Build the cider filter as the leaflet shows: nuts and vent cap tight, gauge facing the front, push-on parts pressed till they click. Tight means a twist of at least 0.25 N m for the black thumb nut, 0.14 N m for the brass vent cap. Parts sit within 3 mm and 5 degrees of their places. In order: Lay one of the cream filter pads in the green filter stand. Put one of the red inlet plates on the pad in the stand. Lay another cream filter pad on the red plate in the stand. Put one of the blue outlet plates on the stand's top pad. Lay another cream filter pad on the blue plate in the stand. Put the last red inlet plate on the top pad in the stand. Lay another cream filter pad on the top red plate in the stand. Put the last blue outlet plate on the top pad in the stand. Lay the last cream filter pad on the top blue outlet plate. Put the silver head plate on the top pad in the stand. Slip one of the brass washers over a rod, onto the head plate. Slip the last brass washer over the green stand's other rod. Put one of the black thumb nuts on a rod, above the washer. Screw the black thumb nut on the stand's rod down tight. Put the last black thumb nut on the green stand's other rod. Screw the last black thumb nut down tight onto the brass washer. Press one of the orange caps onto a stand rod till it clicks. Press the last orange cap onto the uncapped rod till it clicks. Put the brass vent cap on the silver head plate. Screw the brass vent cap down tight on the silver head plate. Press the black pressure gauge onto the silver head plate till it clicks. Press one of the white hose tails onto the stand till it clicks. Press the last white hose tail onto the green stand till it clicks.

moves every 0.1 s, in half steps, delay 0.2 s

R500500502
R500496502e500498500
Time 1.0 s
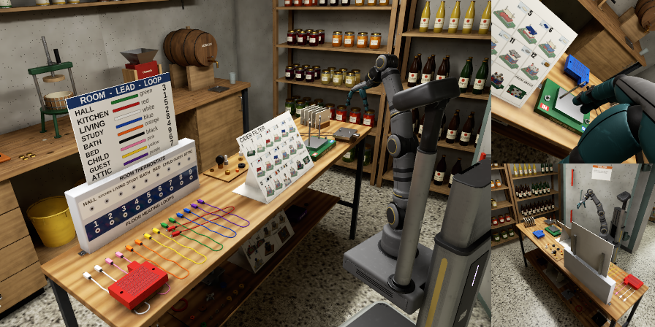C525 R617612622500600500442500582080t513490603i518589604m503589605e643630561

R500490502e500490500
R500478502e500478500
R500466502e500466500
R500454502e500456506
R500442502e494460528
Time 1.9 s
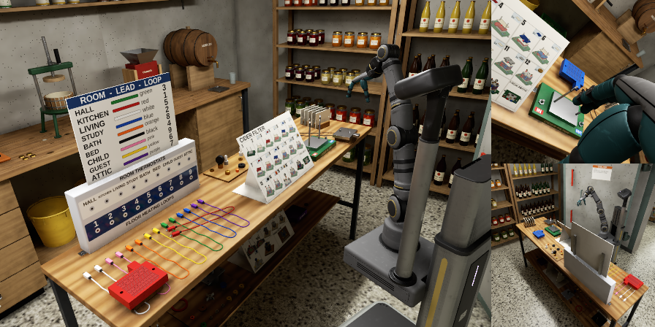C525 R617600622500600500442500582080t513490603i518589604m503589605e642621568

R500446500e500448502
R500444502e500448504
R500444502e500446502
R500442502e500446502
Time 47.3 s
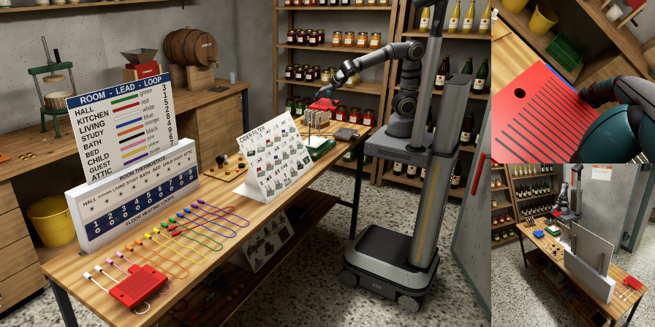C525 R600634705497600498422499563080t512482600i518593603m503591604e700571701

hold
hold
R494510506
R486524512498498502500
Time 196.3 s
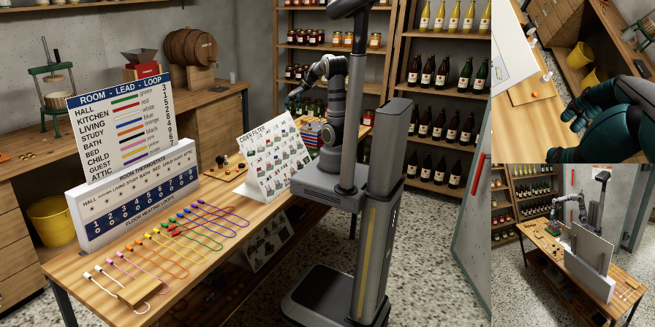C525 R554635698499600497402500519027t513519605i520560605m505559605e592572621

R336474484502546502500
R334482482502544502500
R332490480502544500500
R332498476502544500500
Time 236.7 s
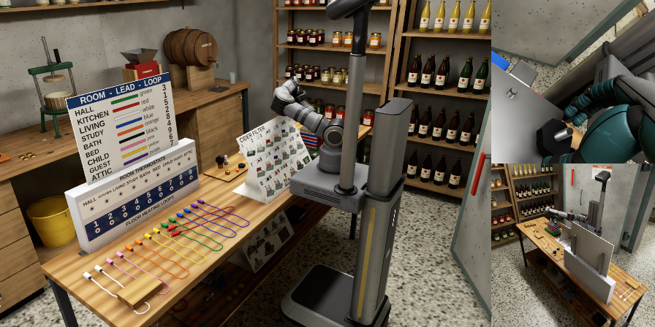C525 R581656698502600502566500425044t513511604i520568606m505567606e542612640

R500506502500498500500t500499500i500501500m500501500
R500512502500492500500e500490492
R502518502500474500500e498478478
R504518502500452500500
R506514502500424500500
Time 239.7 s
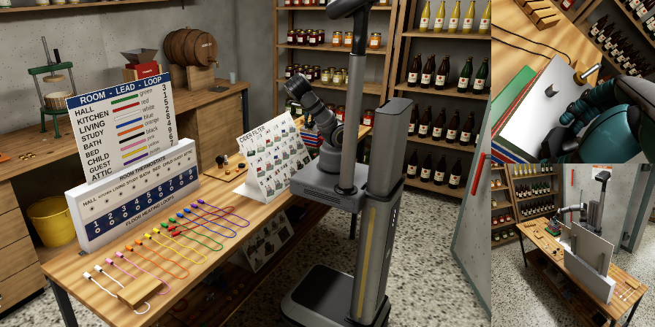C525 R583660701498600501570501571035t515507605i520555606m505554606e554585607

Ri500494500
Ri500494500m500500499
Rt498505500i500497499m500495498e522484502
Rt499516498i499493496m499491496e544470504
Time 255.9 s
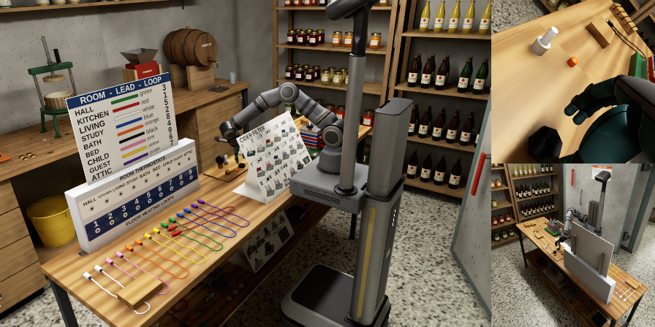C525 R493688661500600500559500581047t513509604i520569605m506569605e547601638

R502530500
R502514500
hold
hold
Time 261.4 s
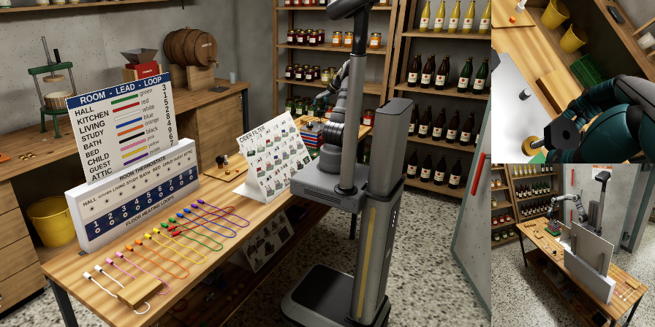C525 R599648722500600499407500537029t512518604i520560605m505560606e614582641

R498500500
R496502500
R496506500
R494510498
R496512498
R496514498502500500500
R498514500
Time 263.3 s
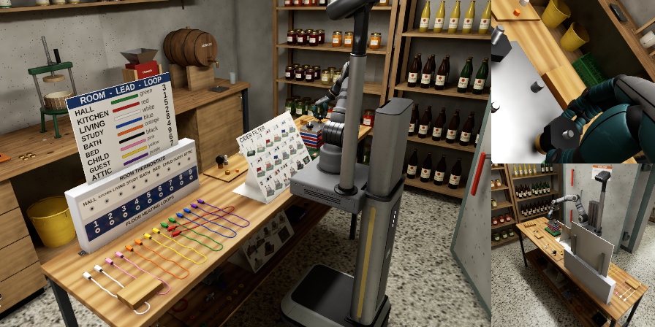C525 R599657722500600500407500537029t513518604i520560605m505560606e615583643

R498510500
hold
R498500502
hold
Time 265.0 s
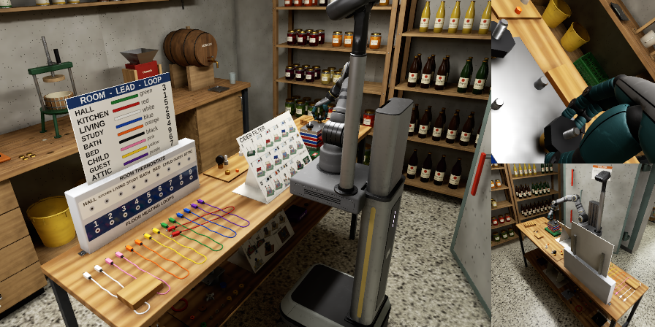C525 R599658722500600500407500537036t512514604i520563605m505563606e615583643

hold
hold
hold
R486500496
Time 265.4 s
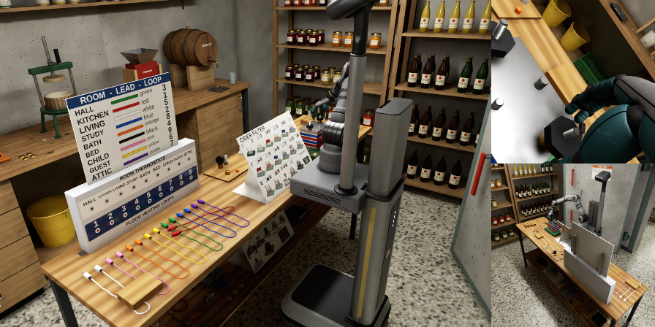C525 R599658722500600500407500537054t512506605i520572605m505573606e615583643

R458502486
R434502487
R426502501
R440502527
R461502552
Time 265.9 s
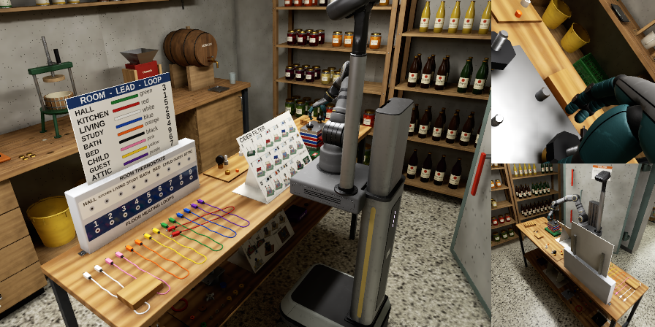C525 R592658720500600500407500537057t512502604i520572605m505573606e612581641

R495502562t497507500
R531502558t492506500
R558502533t490502500
R566502499t491497500
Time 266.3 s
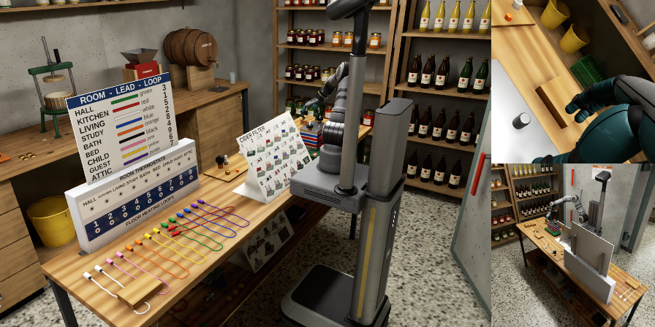C525 R586658727500600499407500537050t519509604i520572605m505573606e612585648

R552502465t494493500
R525502442t499491500
R491502440t502491500
R458500456t506493500
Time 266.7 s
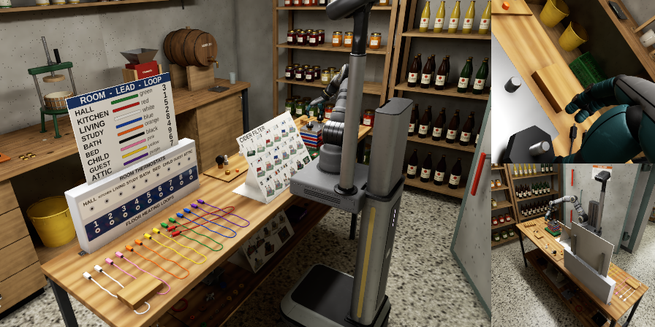C525 R595659727500600500407500537049t506511604i520572605m505573606e615585646

R440500483t509498501
R438500519t509503501
R456500546t505507501
R489502564t501509500
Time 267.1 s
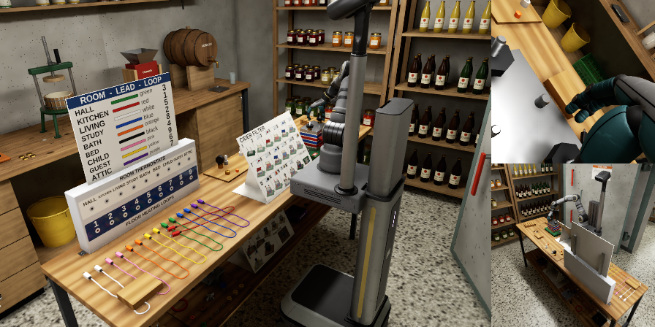C525 R590659720500600500407500537062t512498604i520572605m505573606e612581642

R525502558t495509500
R556502539t493505500
R566504505t491498500
R558504469t491493500
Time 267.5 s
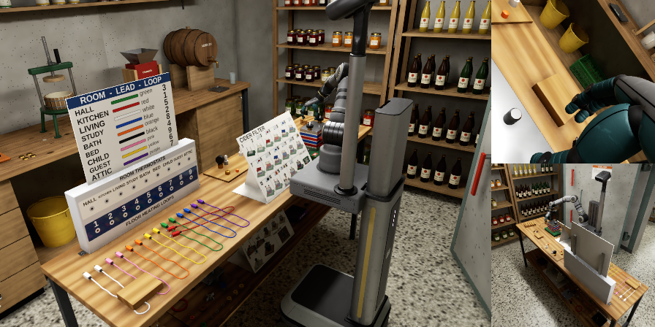C525 R587658729500600499407500537048t521512604i520572605m505573606e613586649

R533504444t495487500
R497500438t499486501
R465500450t506490501
R440500479t508495501
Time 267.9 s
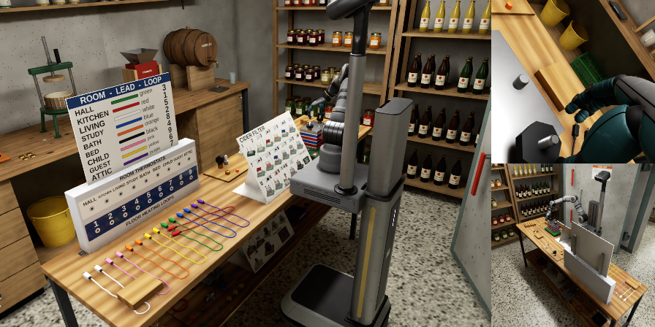C525 R596659725500600500407500537052t504508603i520572605m505573606e614583644

R438502511t509501501
R452500543t507506501
R483502560t502509501
R519502560t496511500
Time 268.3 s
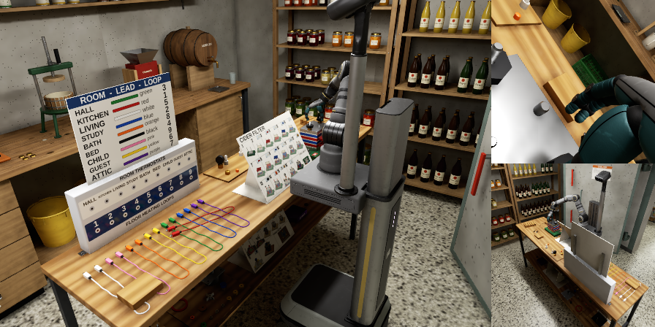C525 R588659721500600500407500537064t516496604i520572605m505573606e611582644

R550502543t493507500
R566504511500498500500t491501500
R562504479t489494500
R541504448t491487500
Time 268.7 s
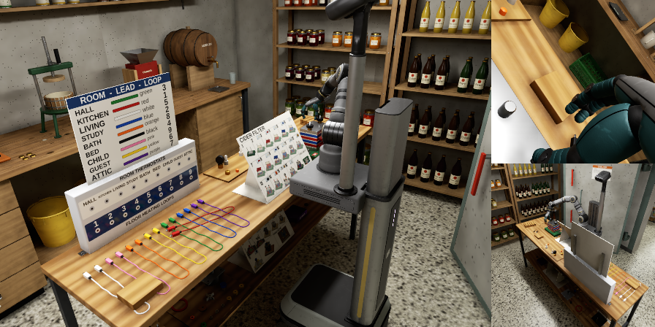C525 R589659729500600499407500537044t520516604i520572605m505573606e613586649

R507502436t497483501
R469502444t503485500
R444500471t508492501
R438502507t509498501
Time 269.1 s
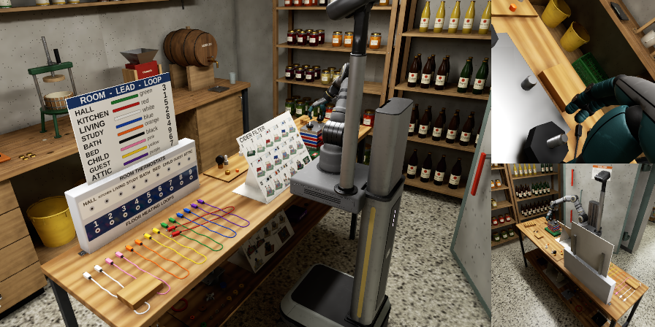C525 R595659723500600500407500536056t503504603i520572605m505573606e614582643

R450500537t508504501
R477502560t503508501
R511502562t497510500
R545502548t490510501
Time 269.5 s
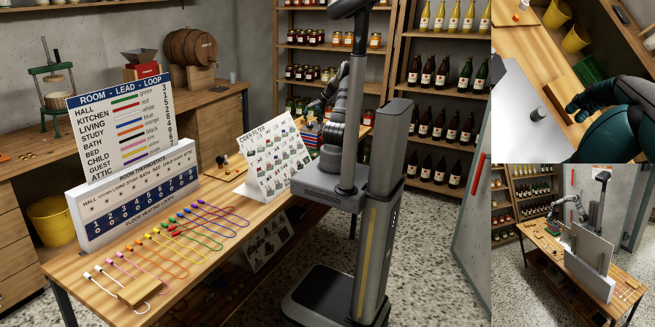C525 R587659722500600499407500536064t521496604i520572605m505573606e611583645

R564504521t486505500
R566504483t486496500
R544506454t489489500e518482464
R511504436t495485501
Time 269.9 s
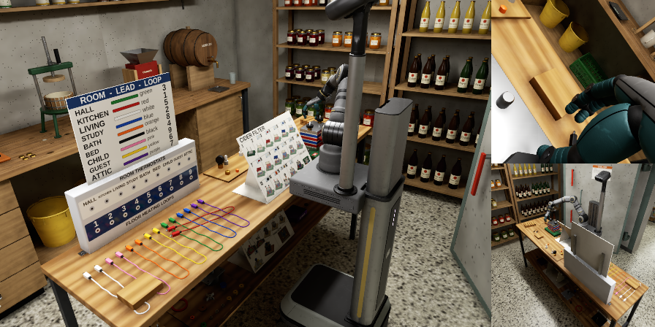C525 R592659730500600499407500537041t515519603i520572605m505573606e614586649

R493502444t502486501
R500500472t507491501
R516500496t509497501
R526500510t506502501
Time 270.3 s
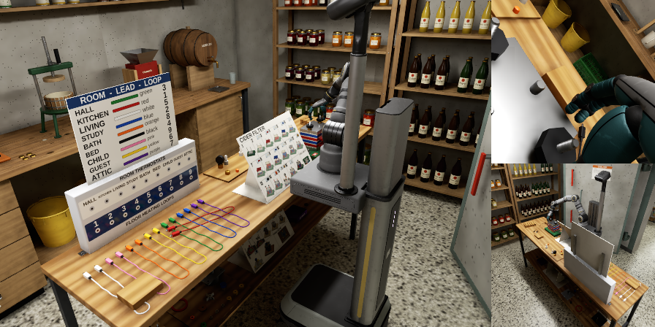C525 R595659722500600500407500536057t503503603i520572605m505573606e615583643

R520500510t504505500
Rt502505500
hold
R500500500
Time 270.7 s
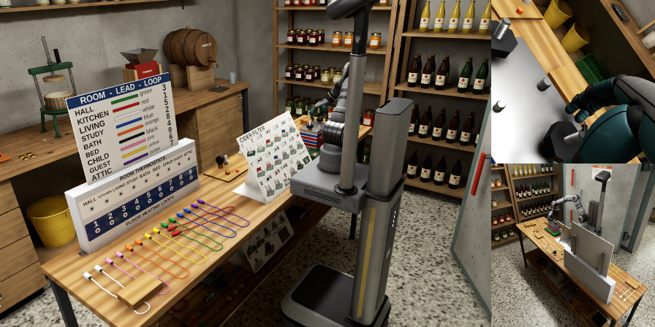C525 R598659722500600499407500536056t512504604i520572605m505573606e616584643

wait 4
R496500500
hold
hold
hold
R502500502t500503500i500498500m500498500
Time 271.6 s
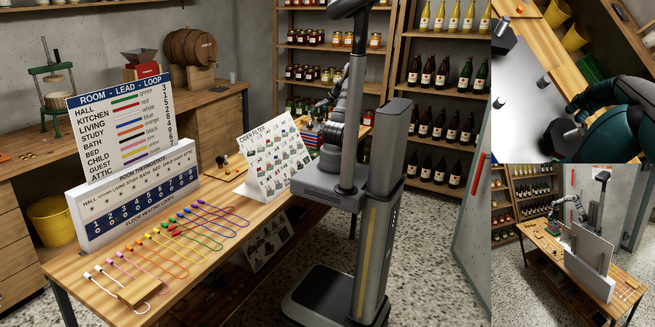C525 R598660722500600499407500536055t513505604i520572605m505573606e616583643

R504500502502500500500t500505500i500495500m500495500
Rt500505500
R500500500502504500500t500505500i500495500m500495500
R498500500500522500500t500505500i500495500m500495500
R498500502500546500500i500495500m500495500
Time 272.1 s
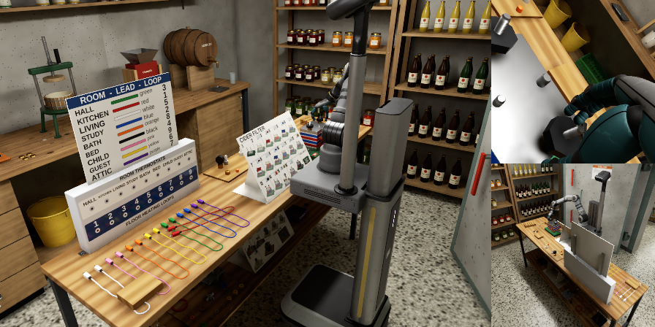C525 R599660722500600500407500536046t513510604i520568605m505569606e616583643

R498498500500570500500t500504500i500495500m500494500
R500498500500584500500t500504500i500495500m500494500
R498498500500586500500t500504500i500495500m500494500
R500500502500584500500t500504500i500495500m500494500
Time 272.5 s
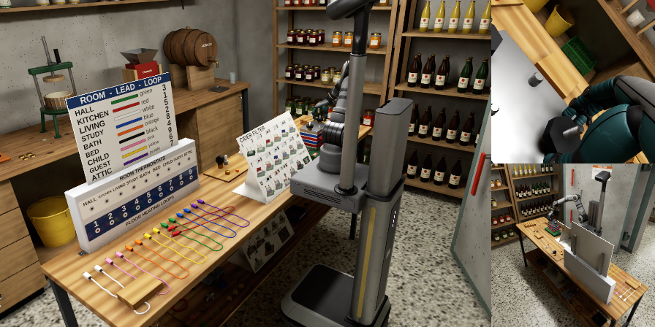C525 R599660722500600500417500555037t513514604i520563605m505563606e614580640

R498500502500576500500t500501500i500499500m500499499
R500500500500568500500t502511498i499495499m500495498
R498498500500560500500t504521495i498491497m500491496
R498498500500554500500t505528492i498487496m500488495
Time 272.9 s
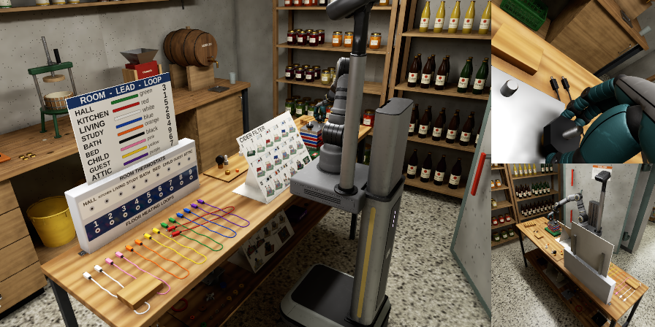C525 R599660722500600500458500591031t511515604i521559606m505559606e604575631

R498500502500550498500t506526492i498487496
R498498502500548498500t506527491i498485496m500487495
R496498502500548500500
R496498502500548500500t507527492
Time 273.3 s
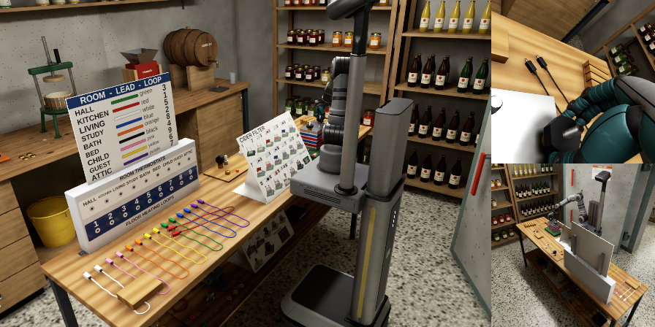C525 R599660722500600500488500599028t510518604i520559605m505558605e599574629

R496498502500548500500
R496498502500550498500
R496500502500554498500t509527491
R496498502500558498500
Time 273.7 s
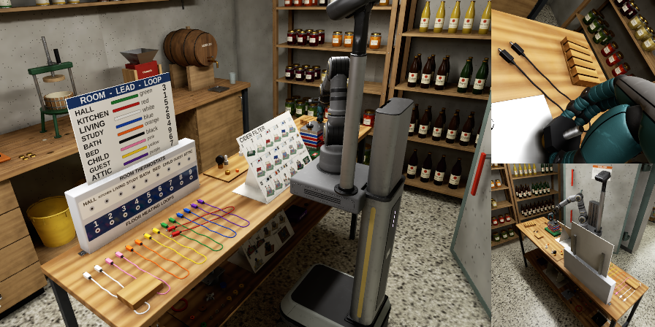C525 R599660722499600500516501599028t509517604i521558605m506558605e595573628

R498498502500566498500
R498498502500572498500
R498498502500578498500t511527491
R498498504500580498500
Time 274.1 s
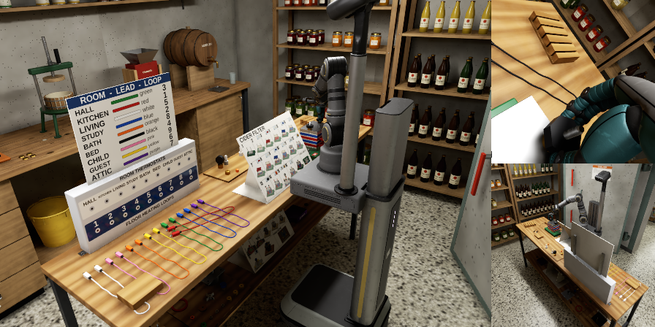C525 R599660722499600500549501587028t509518604i521558605m506558605e591574630

R498498504500580498500
R496498504500580498500
R498500504500578498500e477526550
R498500504500578500500t512528491
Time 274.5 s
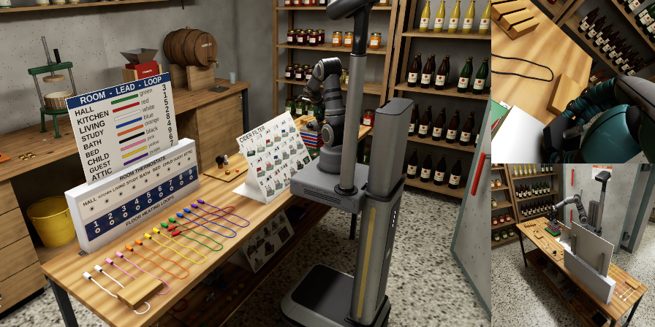C525 R600660722500600500582500557028t509517604i521558605m506558605e586577636

R498500504500576500500
R498500504498574500500
R498500504498572500500t514528490m498487495
R498500504498568500500
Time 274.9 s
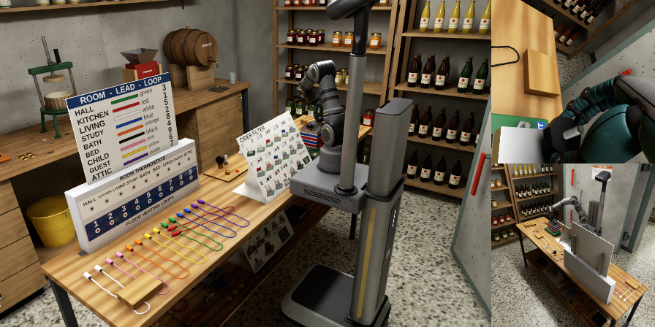C525 R599660721500600501599500516028t509518604i521558605m506558605e583581645

R498500504498548500500
hold
R500498504500510500500t515528490i497485495
hold
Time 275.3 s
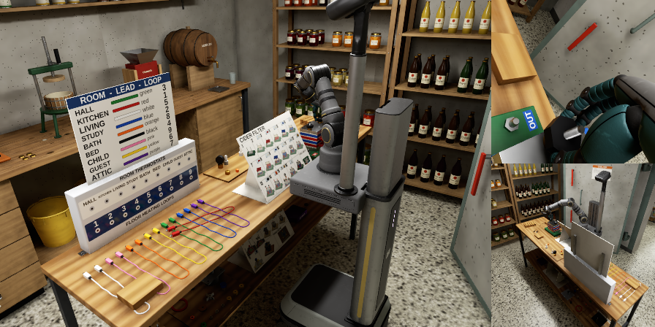C525 R599660721500600500598500482028t509518604i521558605m504558605e581586651

hold
R500500504498522500500t516528490
R500500504498542500500
R500500504498558500500
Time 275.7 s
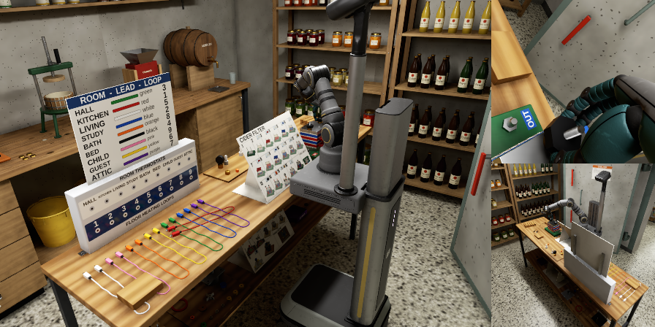C525 R599660721500600501598500480028t509518604i521558605m504558605e581587651

R500500504500562500500
R500500504500564500500
R500500504498564500500
R500500504498564500500
